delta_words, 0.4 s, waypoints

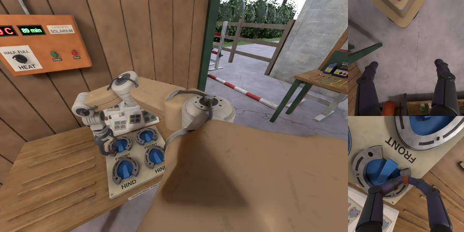R -337 569 407, 0 100 0, -45 0 -89, 6, tips 0 -13 144, 0 10 143. L -360 521 -313, 0 100 0, 41 0 -91, 126, tips 0 74 147, 0 -73 147. Base. Head -75 39. Camera 618, 0 63 78, 100 0 0

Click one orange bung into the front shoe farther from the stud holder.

R down 1 near 1 tipaway 0 close 6t500528485i500465478 L left 1 away 1 tipaway 0t500500500i500500500 B500500500 E501500
